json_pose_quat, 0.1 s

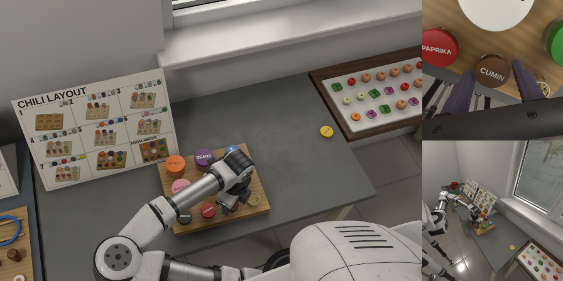R 549 -7 57, 0 0 -100, 61 -80 0, 52. Base. Camera 109 241 1165, 50 -20 -84, -33 -94 3
{"arm": {"position": [0.549, -0.007, 0.057], "rotation": [0.001, -0.947, -0.320, -0.002], "gripper": 0.052}, "base": [0.000, 0.000, 0.000]}

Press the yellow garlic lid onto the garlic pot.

{"arm": {"gripper": 0.058}}
